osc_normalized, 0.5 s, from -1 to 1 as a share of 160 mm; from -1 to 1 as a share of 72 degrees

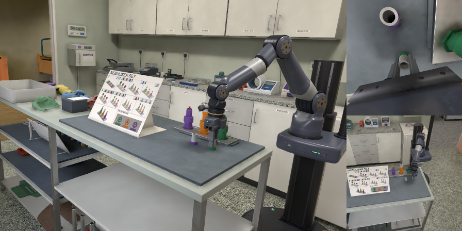R 561 -231 39, 0 0 -100, -99 -13 0, 24. Base. Camera 1486 324 421, -74 -63 -25, -66 75 6

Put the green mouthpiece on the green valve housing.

[-0.011, 0.000, 0.131, 0.000, 0.000, 0.000, 0.79, 0.000, 0.000, 0.000]
